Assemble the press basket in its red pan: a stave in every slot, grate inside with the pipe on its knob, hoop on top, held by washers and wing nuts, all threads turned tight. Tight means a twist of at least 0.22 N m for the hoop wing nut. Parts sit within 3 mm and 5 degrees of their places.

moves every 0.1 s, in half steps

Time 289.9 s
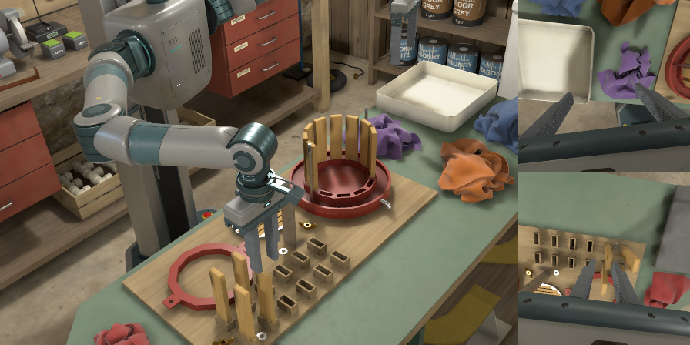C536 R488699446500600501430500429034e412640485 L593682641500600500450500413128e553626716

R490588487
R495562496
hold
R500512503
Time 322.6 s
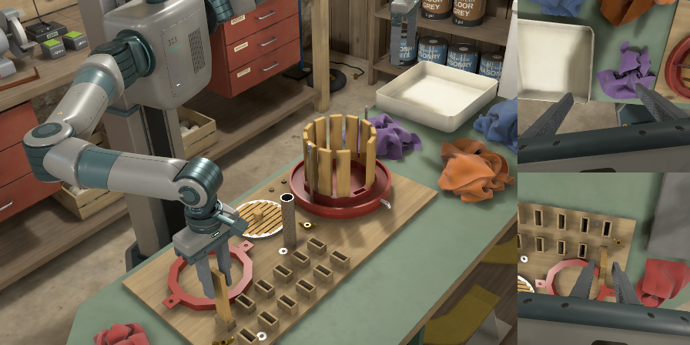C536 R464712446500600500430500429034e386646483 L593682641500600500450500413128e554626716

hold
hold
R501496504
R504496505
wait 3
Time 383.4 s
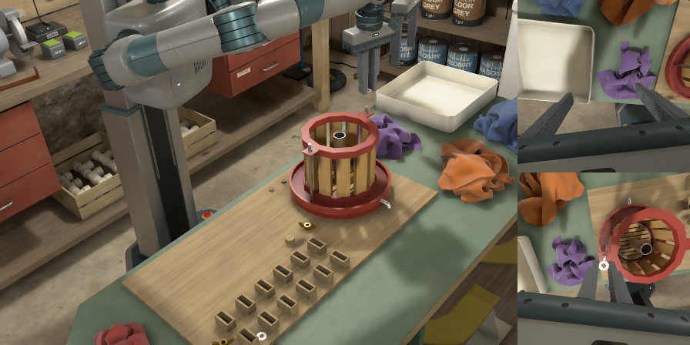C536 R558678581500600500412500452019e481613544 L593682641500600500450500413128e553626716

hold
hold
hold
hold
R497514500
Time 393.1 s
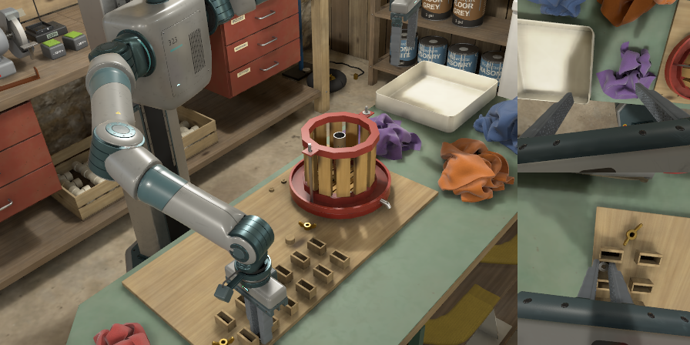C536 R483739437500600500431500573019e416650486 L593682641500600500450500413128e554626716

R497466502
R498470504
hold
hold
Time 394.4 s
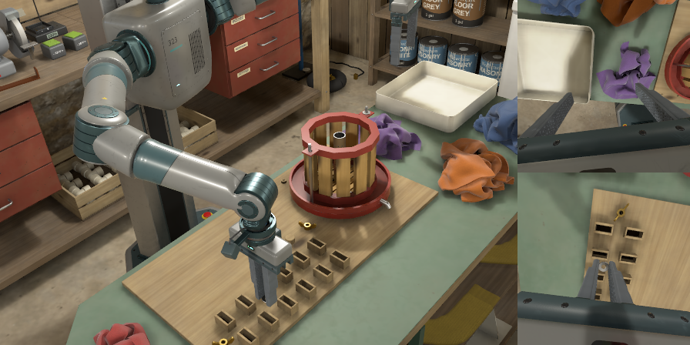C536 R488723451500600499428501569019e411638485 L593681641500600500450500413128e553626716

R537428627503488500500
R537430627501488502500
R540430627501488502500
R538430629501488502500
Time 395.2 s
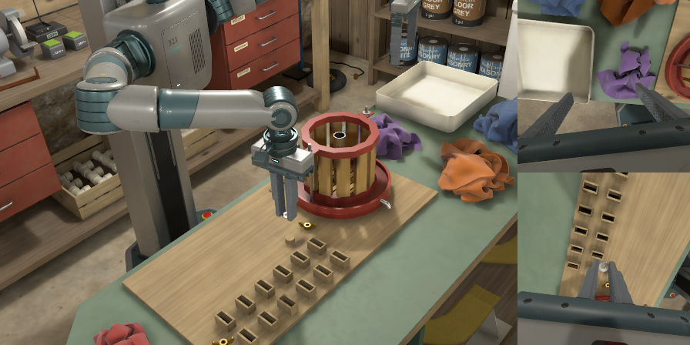C536 R501701491500600500419500559019e416624489 L593682641500600500450500413128e553626716

R537430627500488500500
R537430627501486502500
R540428627503486500500
R538430626503488500500
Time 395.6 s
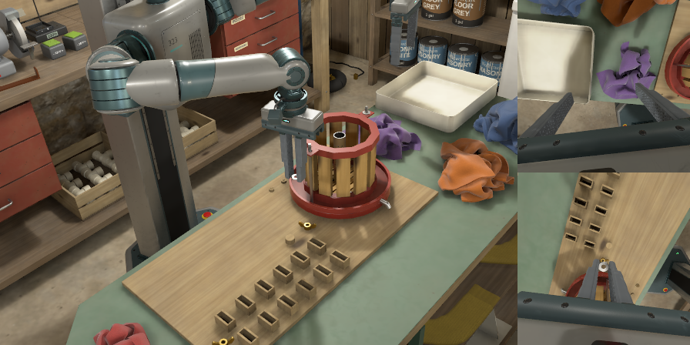C536 R507690511500600499415500553019e424617494 L593682641500600500450500413128e553626716

R538430626502488499500e566450546
R535434621500488500500
R532442613500488500500
R525462591
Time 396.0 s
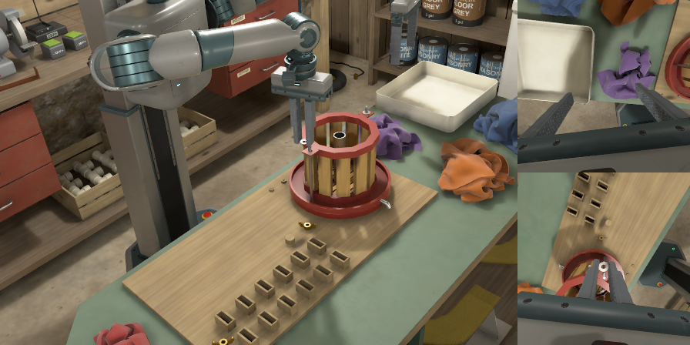C536 R514679531500600499412500547019e434608501 L593682641500600500450500413128e553626716

R519482566502494499500
R510494537
hold
hold
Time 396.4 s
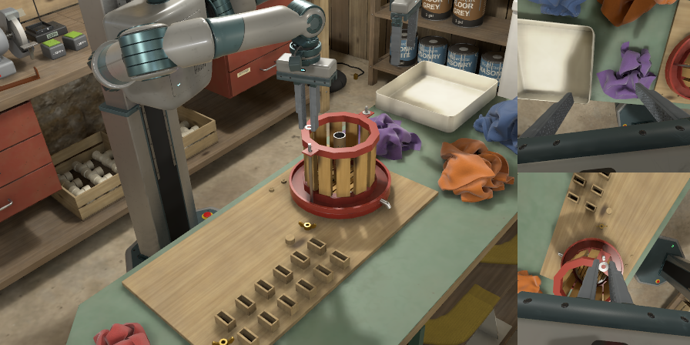C536 R517677539500600500411500545019e438606504 L593682641500600500450500413128e553626716

R497500502
hold
hold
R497516500
R496534498
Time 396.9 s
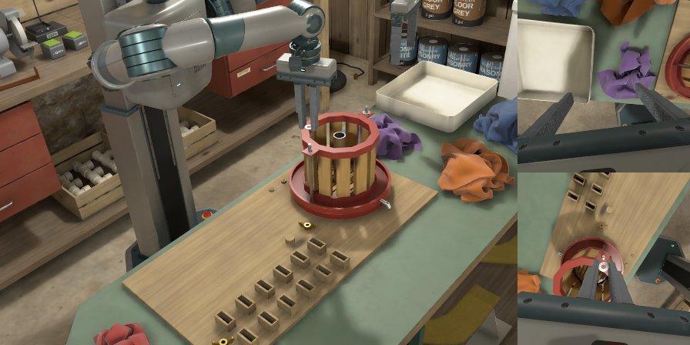C536 R517678539500600500411500545019e438607504 L593682641500600500450500413128e553626716

R496548498
R497552500
R497542500
R497532500
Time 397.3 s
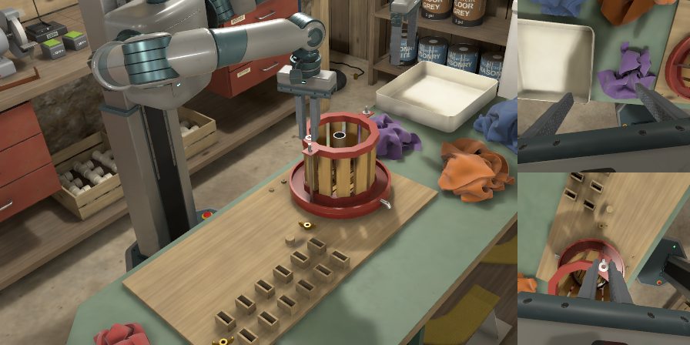C536 R516686539500600500411500545019e439611503 L593682641500600500450500413128e553626716

R497522500
R497518500
R497518500
R498520501
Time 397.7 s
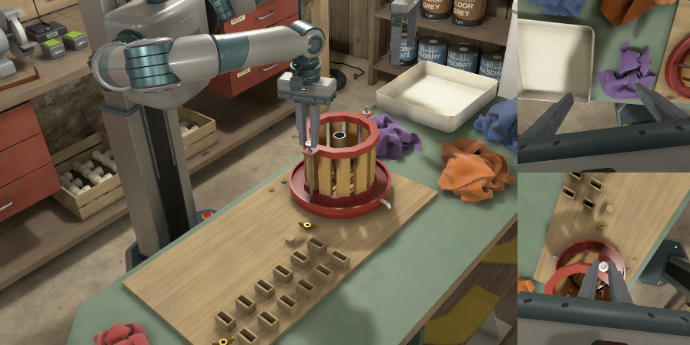C536 R516689539500600500411500545019e439612502 L593682641500600500450500413128e553626716

R498522501
R498524501
R497518500
hold
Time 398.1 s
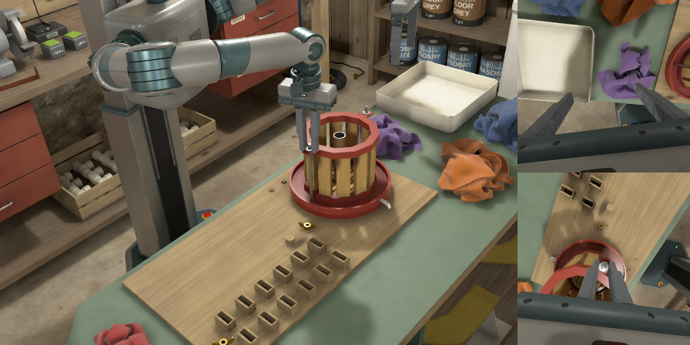C536 R516693539500600500411500545019e440614502 L593682641500600500450500413128e553626716

hold
hold
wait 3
R496500498
hold
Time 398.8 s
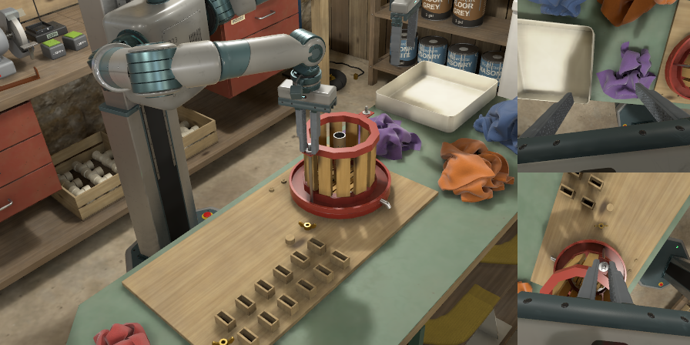C536 R516694539500600500411500545019e440615502 L593682641500600500450500413128e553626716

hold
hold
R497498500500500500517
hold
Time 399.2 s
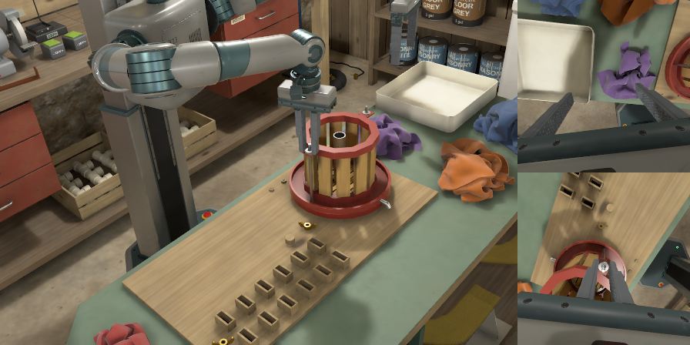C536 R516694539500600500411500545035e440615501 L593682641500600500450500413128e553626716

hold
hold
R497494500
R498478501502500499500
R497460500503498498500
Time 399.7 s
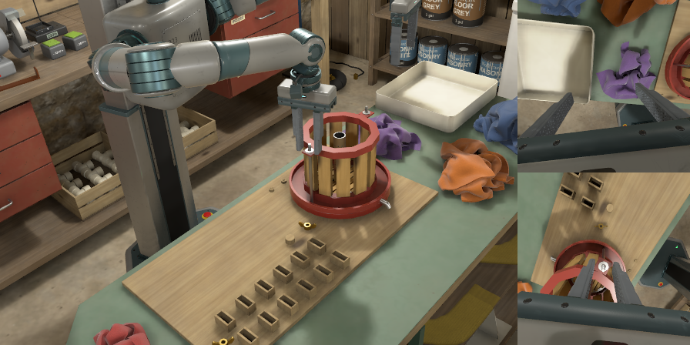C536 R516693539500600501411500545036e440614501 L593682641500600500450500413128e553626716

R496452491506490498500
R492458479508480497500
R488488457508462497500
R485520436506444498500e471536471
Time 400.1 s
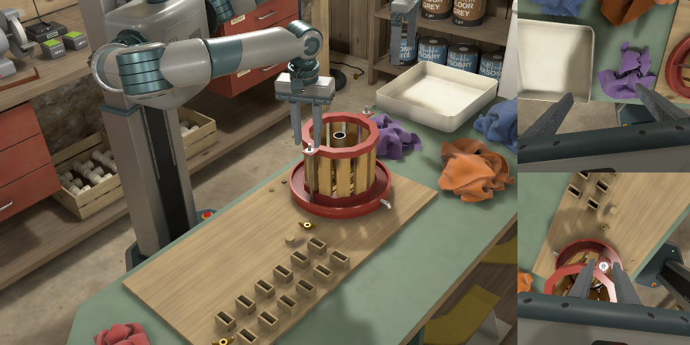C536 R515687535502600504406500533036e436614500 L593682641500600500450500413128e553626716

R482556426507426500500e476556468
R484580427507416500500
R483600440507412500500
R487608452507410500500
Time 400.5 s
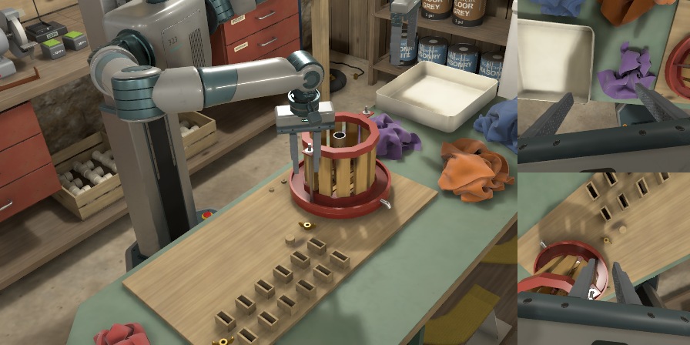C536 R513700524498600509401500488036e432623495 L593682641500600500450500413128e554626716

R491614467504410499500
R493618478503410500500
R495620486500410500500
R497616492499414498500
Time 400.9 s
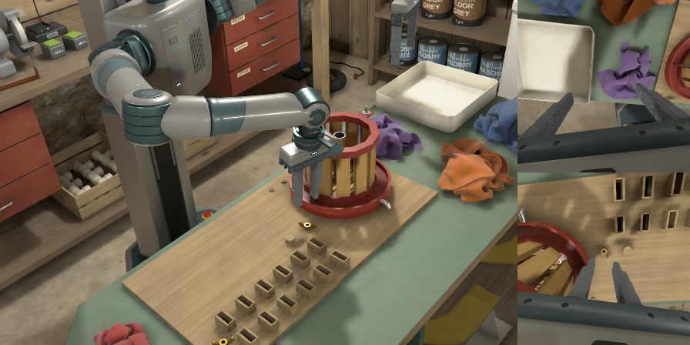C536 R512717520494599509415500447036e434636493 L593682641500600500450500413128e554626716

R496600498499432498500
R497580500499452498500e519540506
R497550500499474498500
hold
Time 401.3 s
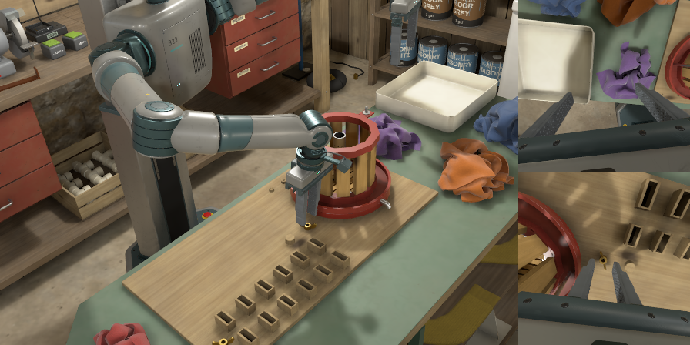C536 R512732519492599507437500422036e437643493 L593682641500600500450500413128e553626716

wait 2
R498498501500500500500
hold
R498506501
R500520503
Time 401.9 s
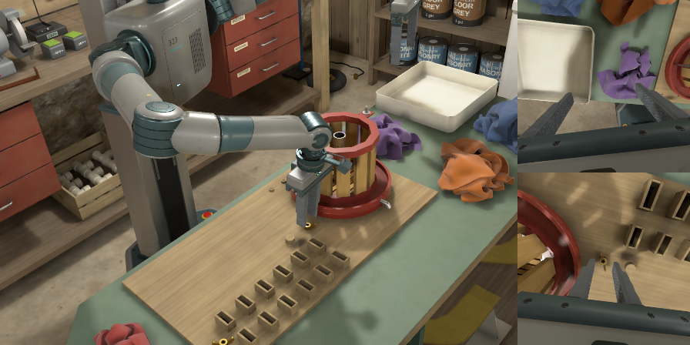C536 R512733519492599506438500422036e438644494 L593682641500600500450500413128e553626716

R501532502
R500536500
R498530501
R498520501
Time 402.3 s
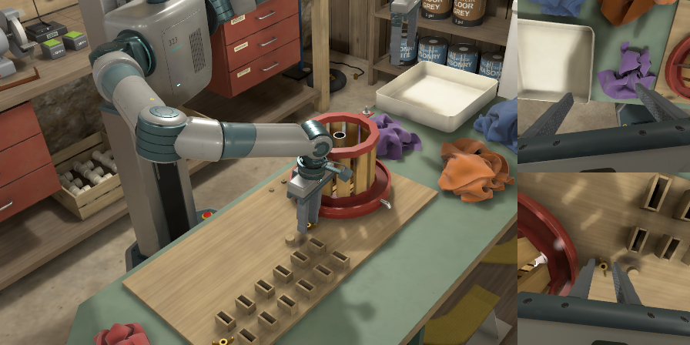C536 R512738519492599506438500422036e439647494 L593682641500600500450500413128e553626716

hold
R498504501
hold
hold
hold
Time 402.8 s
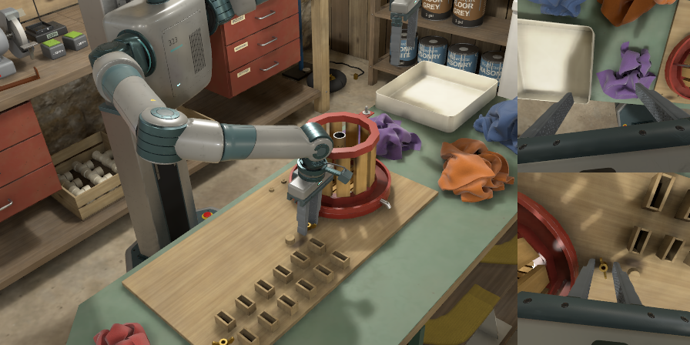C536 R512739520492599506438500422036e439647494 L593682641500600500450500413128e553626716

R498498501500500500464
hold
hold
hold
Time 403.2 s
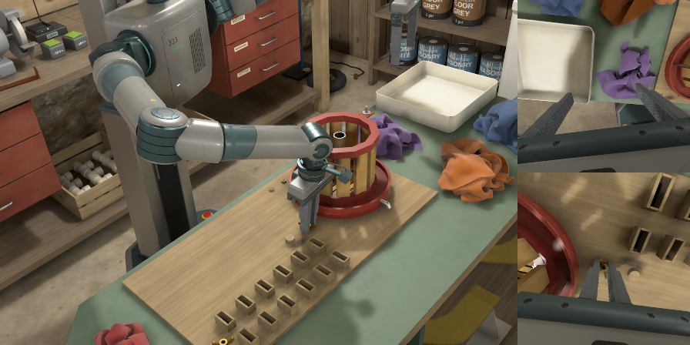C536 R512739520492599506438500422016e439648494 L593682641500600500450500413128e553626716

hold
R497492500
R497484500
R497472500
R498466501
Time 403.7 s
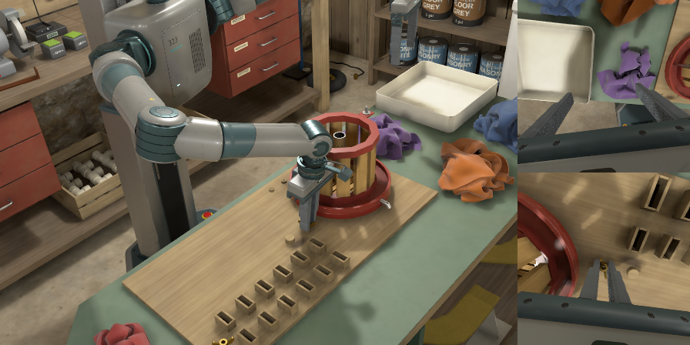C536 R512737520492599506438500422016e439647494 L593682641500600500450500413128e553626716

R498472501
hold
hold
hold
hold
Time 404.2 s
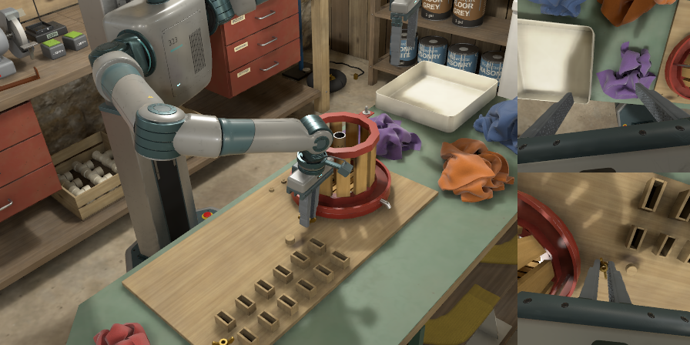C536 R512735520492599506438500422016e438645494 L593682641500600500450500413128e553626716

R498478501
R497454500
R498422501
R497398500500496500500
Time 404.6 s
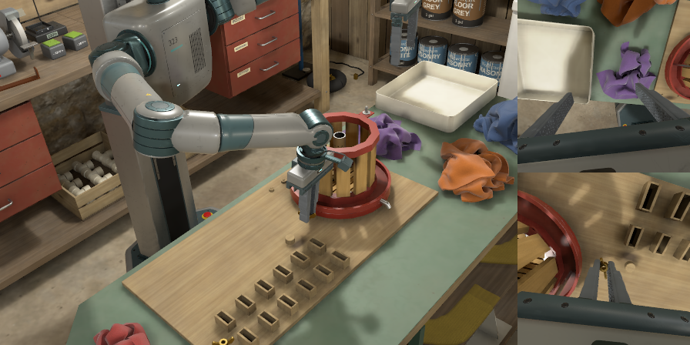C536 R512729520492599506438500422016e437642494 L593682641500600500450500413128e553626716

R498376501500478500500e498438507
R498366504500458500500
R503360510500438500500
R510362520501428502500
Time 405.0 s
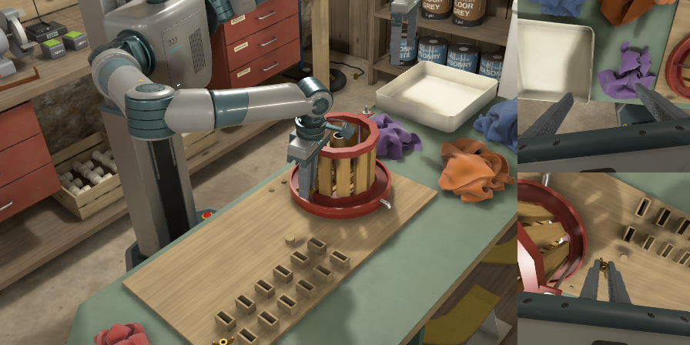C536 R513709520491600505453500412016e436632494 L593682641500600500450500413128e553626716

R523366535501422502500
R534376549498422501500
R547390567500422500500
R556406583500422500500
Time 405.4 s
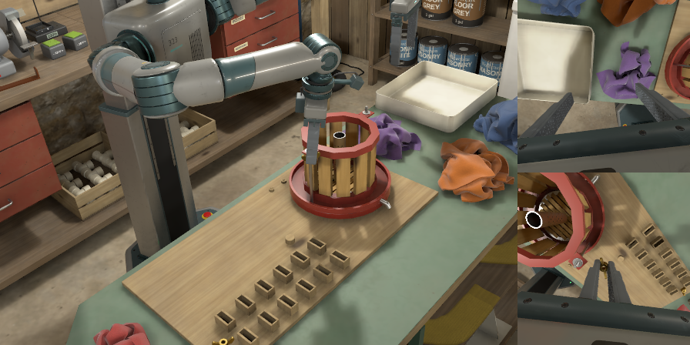C536 R518689526490599501494500400016e443623500 L593682641500600500450500413128e553626716

R565424594500420500500e589460573
R571440602500420500500
R575456608500422500500
R578468612500422500500
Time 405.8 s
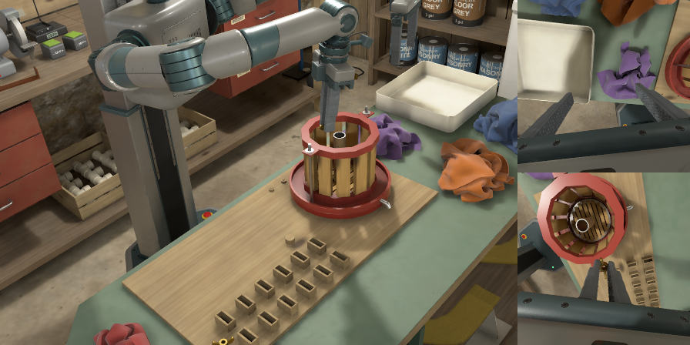C536 R527679540490599497532500405016e457617512 L593682641500600500450500413128e553626716

R579478613499422498500
R579484613500422497500
R579488613500430497500
R578492612502440499500
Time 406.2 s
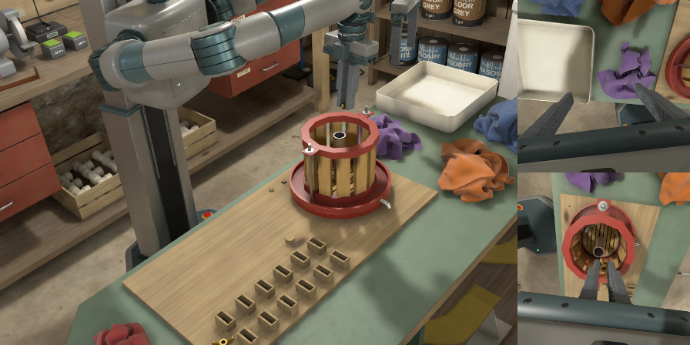C536 R542675560492599492573500431016e471617527 L593682641500600500450500413128e553626716

R575496608500460500500
R569500600
R555508581
R539514556
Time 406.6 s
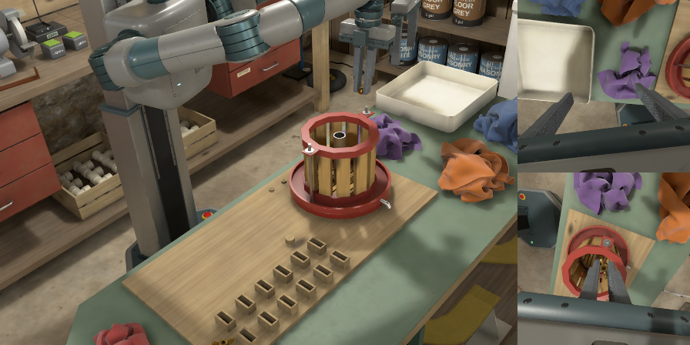C536 R554675577493599491583501445016e483618544 L593682641500600500450500413128e553626716

R520512530
hold
R500500503
hold
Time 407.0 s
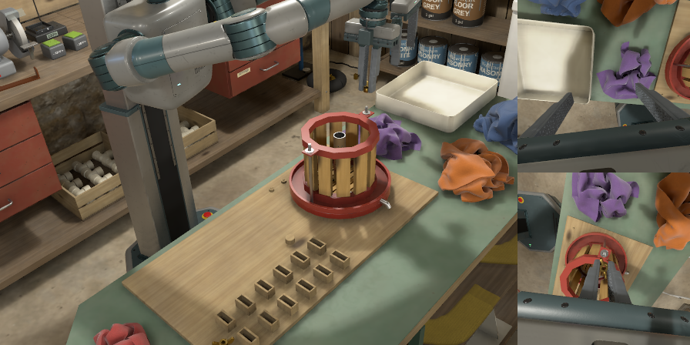C536 R557677580494599491583500445016e485619548 L593682641500600500450500413128e553626716

hold
hold
R497518500
R496536501
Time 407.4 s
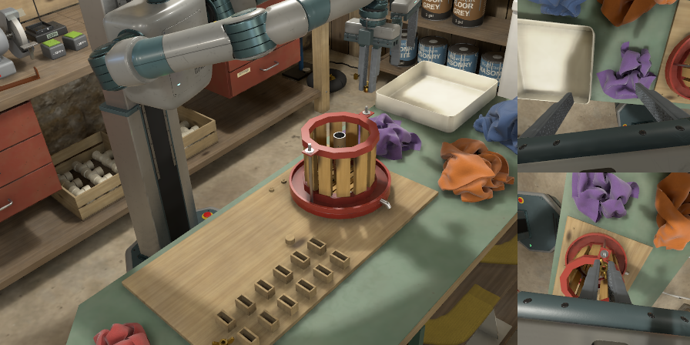C536 R557677581494599491583500445016e485619549 L593682641500600500450500413128e553626716

R496552501
R497554500
R497544500
R496528498
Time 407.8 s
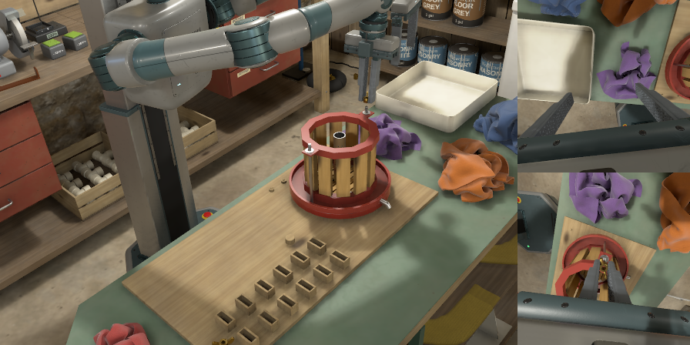C536 R557686581494599491583501445016e486624547 L593682641500600500450500413128e553626716

R496514498500500497500
hold
R497500500
hold
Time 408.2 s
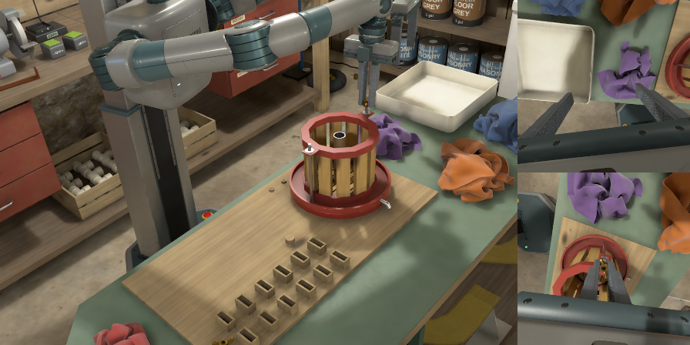C536 R557688581495599491583500445016e486625546 L593682641500600500450500413128e553626716

hold
R496500501
R496504501
R494510499
R496512498
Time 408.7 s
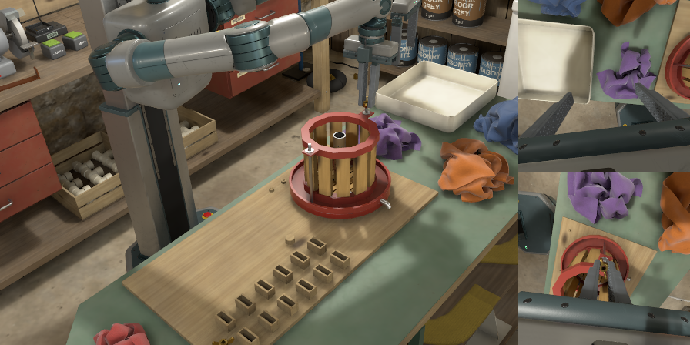C536 R557689581495599491583500445016e486625546 L593682641500600500450500413128e553626716

R497516500
R497516500
R497512500
R497506500500500500500
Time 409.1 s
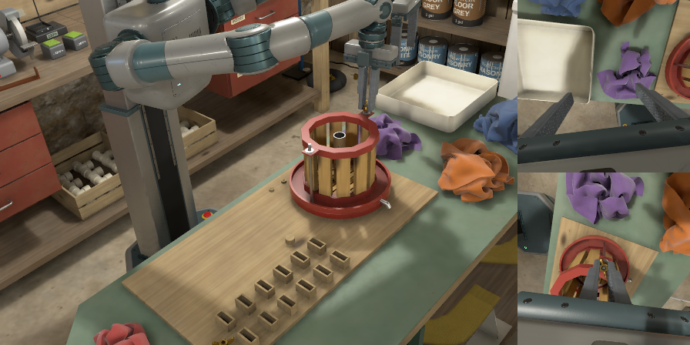C536 R557691581495599491583500445016e486627545 L593682641500600500450500413128e553626716

hold
R496498501
hold
hold
R496498501500500500538
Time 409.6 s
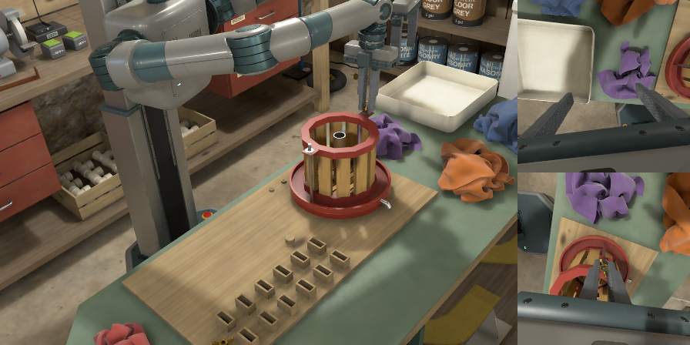C536 R557692581494599491583500445018e486627545 L593682641500600500450500413128e553626716

hold
hold
hold
R493500500505500496500
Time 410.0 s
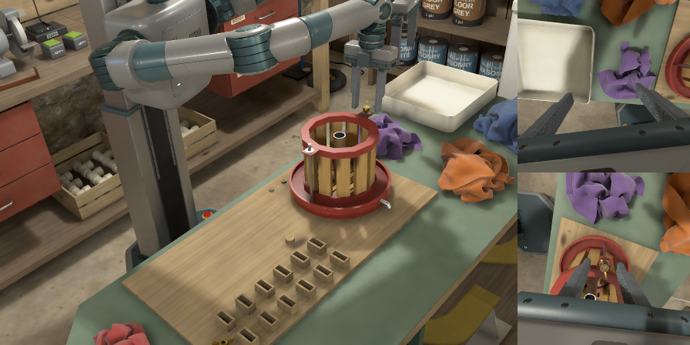C536 R557692581494599491583500445054e486627545 L593682641500600500450500413128e553626716

R483502507516500491500e479502458
R470502503519500489500e467506435
R455498483516500491500
R443496480
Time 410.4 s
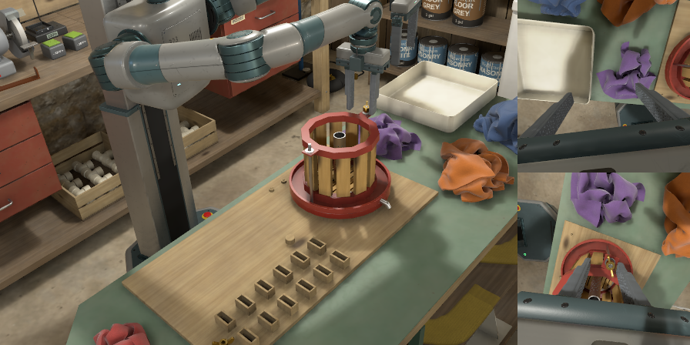C536 R553692580500600499583500445054e482627537 L593682641500600500450500413128e553626716

R433498497
R443498527
R468498554
R496498565
